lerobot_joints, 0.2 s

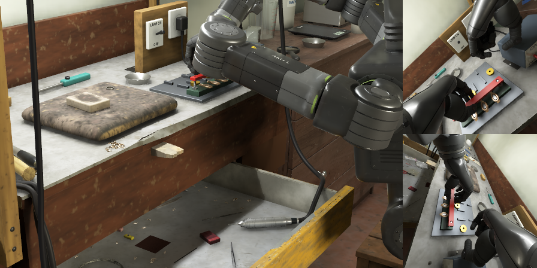R joints 123 55 -97 81 117 -71 -26, 572 -278 1012, 0 -1 -100, 62 78 -1, 13, tips 17 27 107, 17 67 108, 7 44 74, -10 40 66, -21 39 59. L joints 114 -2 -86 74 70 -78 63, 559 -143 979, 0 -2 -100, -96 27 -1, 11, tips 15 -34 124, 21 -61 125, 4 -59 125, -12 -57 122, -27 -57 110. Torso joints 181. Base. Camera -160 1397 1458, 40 -84 -36, -90 -44 2
{"right_j1.pos": 123.3, "right_j2.pos": 54.9, "right_j3.pos": -97.3, "right_j4.pos": 81.1, "right_j5.pos": 116.7, "right_j6.pos": -70.7, "right_j7.pos": -25.5, "right_grip.pos": 13, "right_thumb_x.pos": 17.0, "right_thumb_y.pos": 27.2, "right_thumb_z.pos": 106.7, "right_index_x.pos": 17.3, "right_index_y.pos": 66.5, "right_index_z.pos": 107.9, "right_middle_x.pos": 6.6, "right_middle_y.pos": 43.7, "right_middle_z.pos": 73.9, "right_ring_x.pos": -10.0, "right_ring_y.pos": 40.1, "right_ring_z.pos": 66.1, "right_little_x.pos": -21.1, "right_little_y.pos": 39.3, "right_little_z.pos": 59.5, "left_j1.pos": 113.7, "left_j2.pos": -1.5, "left_j3.pos": -86.1, "left_j4.pos": 74.5, "left_j5.pos": 70.0, "left_j6.pos": -78.1, "left_j7.pos": 63.2, "left_grip.pos": 11, "left_thumb_x.pos": 15.3, "left_thumb_y.pos": -33.8, "left_thumb_z.pos": 124.2, "left_index_x.pos": 20.9, "left_index_y.pos": -60.6, "left_index_z.pos": 125.2, "left_middle_x.pos": 3.7, "left_middle_y.pos": -58.9, "left_middle_z.pos": 124.8, "left_ring_x.pos": -12.2, "left_ring_y.pos": -57.0, "left_ring_z.pos": 121.5, "left_little_x.pos": -27.5, "left_little_y.pos": -56.8, "left_little_z.pos": 109.5, "t1.pos": 180.6, "forward.pos": 0.0, "left.pos": 0.0, "turn_left.pos": 0.0}

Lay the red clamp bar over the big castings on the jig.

{"right_j1.pos": 123.4, "right_j2.pos": 54.9, "right_j3.pos": -97.3, "right_j4.pos": 81.1, "right_j5.pos": 116.7, "right_j6.pos": -70.7, "right_j7.pos": -25.5, "right_grip.pos": 14, "right_thumb_x.pos": 16.9, "right_thumb_y.pos": 27.1, "right_thumb_z.pos": 106.7, "right_index_x.pos": 17.5, "right_index_y.pos": 67.0, "right_index_z.pos": 108.2, "right_middle_x.pos": 6.6, "right_middle_y.pos": 43.6, "right_middle_z.pos": 73.3, "right_ring_x.pos": -10.1, "right_ring_y.pos": 40.4, "right_ring_z.pos": 65.7, "right_little_x.pos": -21.2, "right_little_y.pos": 39.3, "right_little_z.pos": 59.6, "left_j1.pos": 112.9, "left_j2.pos": -1.3, "left_j3.pos": -86.6, "left_j4.pos": 75.2, "left_j5.pos": 69.4, "left_j6.pos": -77.6, "left_j7.pos": 63.7, "left_grip.pos": 0, "left_thumb_x.pos": 13.9, "left_thumb_y.pos": -49.1, "left_thumb_z.pos": 119.1, "left_index_x.pos": 20.6, "left_index_y.pos": -51.4, "left_index_z.pos": 122.1, "left_middle_x.pos": 4.0, "left_middle_y.pos": -53.9, "left_middle_z.pos": 123.0, "left_ring_x.pos": -11.9, "left_ring_y.pos": -54.2, "left_ring_z.pos": 120.9, "left_little_x.pos": -27.4, "left_little_y.pos": -56.9, "left_little_z.pos": 109.5, "t1.pos": 180.6, "forward.pos": 0.0, "left.pos": 0.0, "turn_left.pos": 0.0}
